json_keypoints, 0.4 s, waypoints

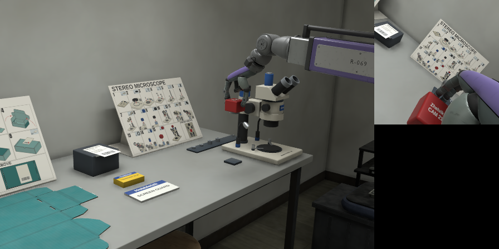R 669 -170 258, 1 0 -100, 98 -21 0, 47, tips 15 15 122, 23 77 123, 6 77 122, -8 28 64, -17 31 57. Base. Camera 62 1126 530, 51 -83 -24, -85 -53 3
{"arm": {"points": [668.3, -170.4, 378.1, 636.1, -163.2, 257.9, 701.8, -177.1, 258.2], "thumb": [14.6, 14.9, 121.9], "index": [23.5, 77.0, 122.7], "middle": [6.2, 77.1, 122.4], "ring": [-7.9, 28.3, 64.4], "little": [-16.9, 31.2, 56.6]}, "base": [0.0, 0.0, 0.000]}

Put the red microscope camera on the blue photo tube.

{"arm": {"points": [663.7, -298.3, 456.0, 639.3, -293.8, 335.7, 690.8, -303.7, 336.3], "thumb": [15.7, 29.5, 118.9], "index": [22.6, 68.2, 121.9], "middle": [6.0, 69.3, 120.6], "ring": [-8.0, 28.4, 62.9], "little": [-16.4, 31.3, 57.3]}, "base": [0.0, -0.1, 0.000]}
